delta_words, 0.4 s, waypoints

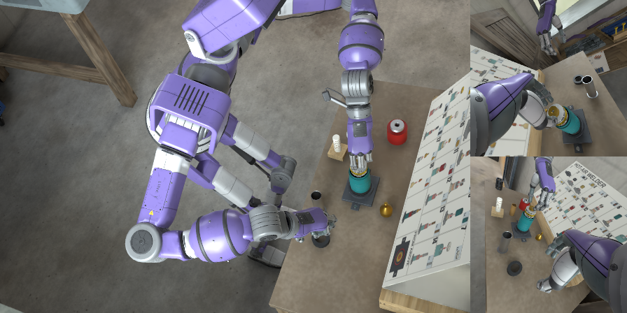R -116 1344 607, 1 100 0, 92 0 40, 58, tips 15 10 124, 24 84 126, 6 83 125, -10 40 66. L 18 1352 814, 0 100 -2, 5 2 100, 31, tips 15 -24 124, 24 -70 126, 6 -70 125, -10 -41 66. Base. Camera 1527, -20 82 53, 97 23 0

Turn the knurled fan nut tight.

R right 0t500500500i500500500m500500500r500500499 L right 1 down 5 tipnear 1 ccw 30t500500501i500500500m500500500r500500500 B500500500
